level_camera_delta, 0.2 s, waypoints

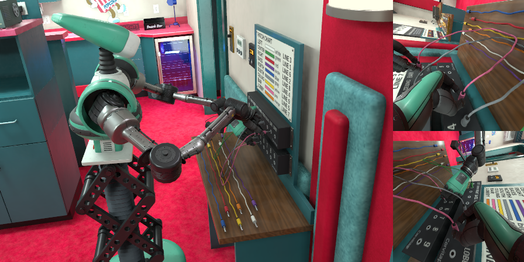R 207 588 1246, 66 74 9, -13 0 99, 2, tips 15 35 124, 16 59 126, 7 45 65, -10 42 58, -21 41 52. L 189 703 1382, 66 74 7, -11 0 99, 2, tips 15 -35 124, 16 -59 126, 7 -45 65, -10 -42 58, -22 -41 52. Base. Camera 1638, -3 41 91, 100 8 0

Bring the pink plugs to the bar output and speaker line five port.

R508500501500500500498t502514496i502486495m500499500r500501500l500501499 L507499501500500500498t500487496i502513496m499500500r500499500l500500499 B500500500
